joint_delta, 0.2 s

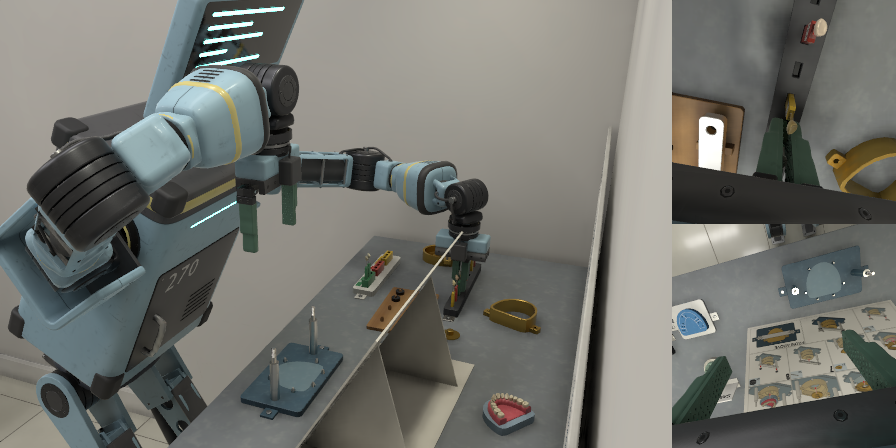R joints 152 37 -85 116 -51 100 -96, 339 -135 334, 0 0 -100, 0 100 0, 110. L joints 95 61 -71 93 -100 92 121, 517 405 41, 0 1 -100, 100 2 0, 5. Torso joints 422. Base. Camera 795 -964 693, -36 86 -35, 92 39 0

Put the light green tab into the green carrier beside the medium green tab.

L510502506504506514502495 B500500500
